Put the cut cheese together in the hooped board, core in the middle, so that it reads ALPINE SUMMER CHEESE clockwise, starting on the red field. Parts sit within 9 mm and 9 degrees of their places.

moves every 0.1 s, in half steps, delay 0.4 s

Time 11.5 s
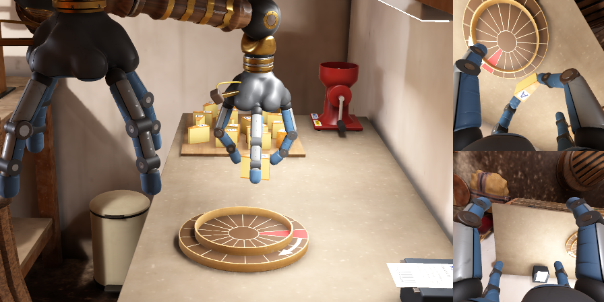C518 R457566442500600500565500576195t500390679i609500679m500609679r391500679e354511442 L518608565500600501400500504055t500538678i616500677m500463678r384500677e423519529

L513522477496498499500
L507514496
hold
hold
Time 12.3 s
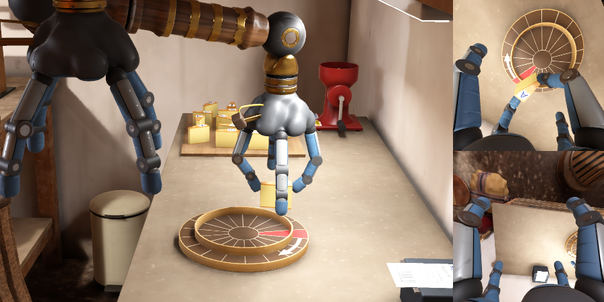C518 R457565443500600500565500576195t500390679i609500679m500609679r391500679e354511442 L525612544500600500400500501055t500538678i616500677m500463678r384500677e423524528

hold
L501498504
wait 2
L499502504
L499514504
L497528503
L497534503
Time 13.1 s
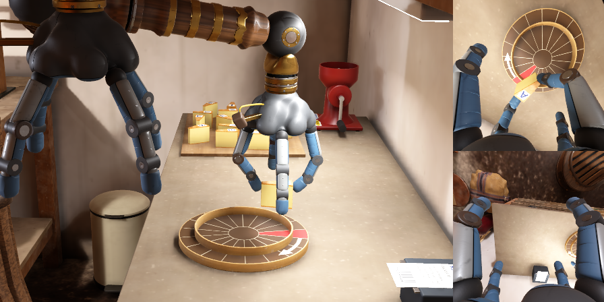C518 R457566442500600500565500576195t500390679i609500679m500609679r391500679e354511442 L525612544500600499400500501055t500538678i616500677m500463678r384500677e424523528

L499534503
L499532503e513520500
L499530503e508518499
L501524504e508520499
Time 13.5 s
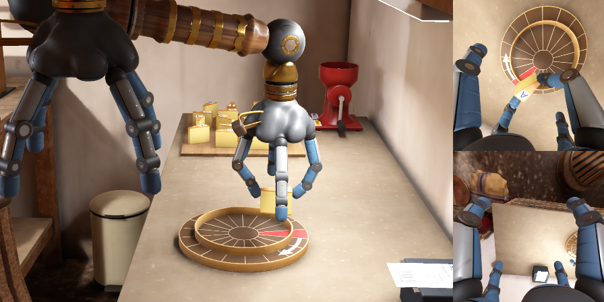C518 R457566442500600500565500576195t500390679i609500679m500609679r391500679e354511442 L525618544500600500400500501055t500538678i616500677m500463678r384500677e424527528

L499522504e511518501
L499516503e506514500
L501510502e506512500
Le509508501
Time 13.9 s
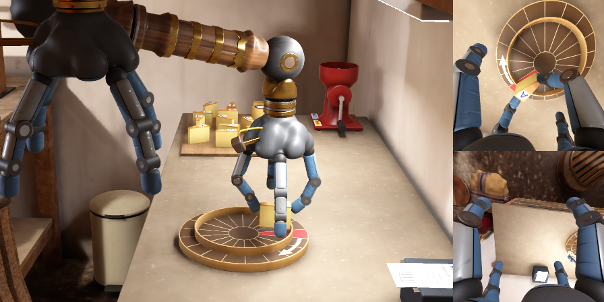C518 R457566442500600500565500576195t500390679i609500679m500609679r391500679e354511442 L525625544500600500400500501055t500538678i616500677m500463678r384500677e425531527

L499500504
hold
hold
Lt500494498m500508497
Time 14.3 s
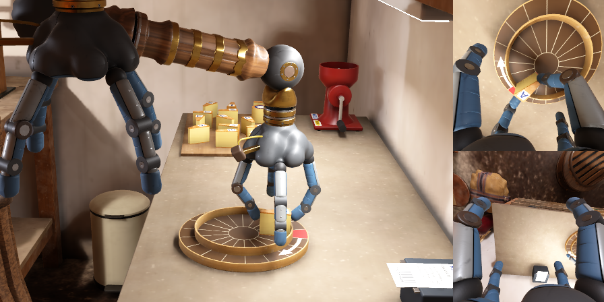C518 R457566442500600500565500576195t500390679i609500679m500609679r391500679e354511442 L525627544500600499400500501055t500538678i616500677m500463678r384500677e425532527

Lt500498499m500503499
Lt500501500m500499500
Lt500502500m500499500
Lt500502500m500498500
Lt500502500m500498500
Lt500503500m500496500
Li509500496r491500496
Lt500502500i517500491r483500491
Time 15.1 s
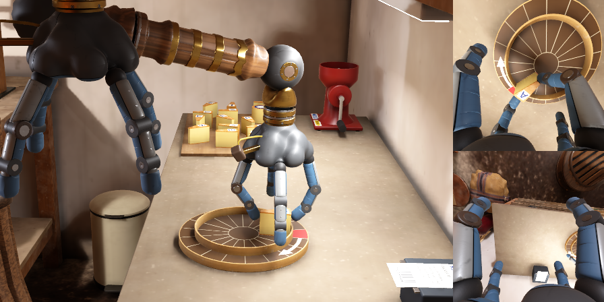C518 R457566442500600500565500576195t500390679i609500679m500609679r391500679e354511442 L525627545500600499400500501060t500540678i616500677m500460679r384500677e425532527

Li517500490r479500487
L499496503t500501500i516500489m500499500r483500488
L499482503i514500489r487500490
L499464504i511500492r492500493
L501450508i507500494r495500495e503478503
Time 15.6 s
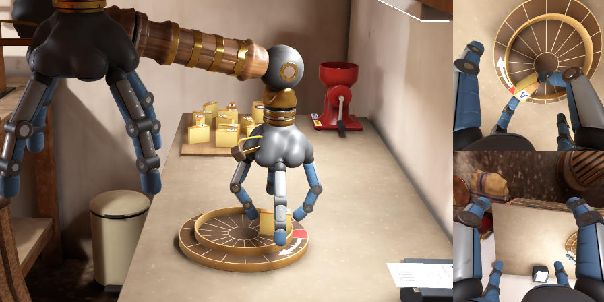C518 R457566442500600500565500576195t500390679i609500679m500609679r391500679e354511442 L525627545500600499400500501066t500543679i627500671m500457679r372500671e425532527

L502446518e508472506
L506462549r498500498e517480507
L508488582e530492509
L512498608i503500497e546498512
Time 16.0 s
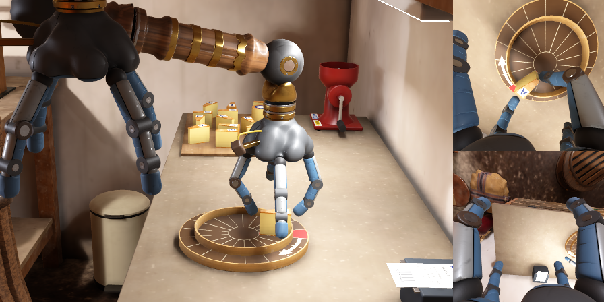C518 R457566442500600500565500576195t500390679i609500679m500609679r391500679e354511442 L525622545500600499400500501068t500544679i644500659m500456679r357500660e424528528

L514500624i503500498e558500517
L514500630i506500495e564498521
L514500630502500499500i505500496e569502526
L514498630i503500497e573504529
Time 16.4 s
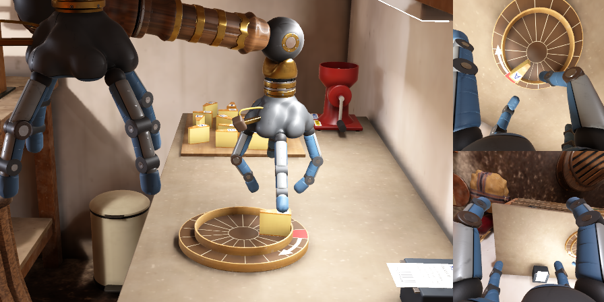C518 R457566442500600500565500576195t500390679i609500679m500609679r391500679e354511442 L527616561500600499400500501068t500544679i640500663m500456679r354500657e430524530

L514498630e576502534
L514500630e583504542
L515500630i501500499e585506548
L514500630e585506552
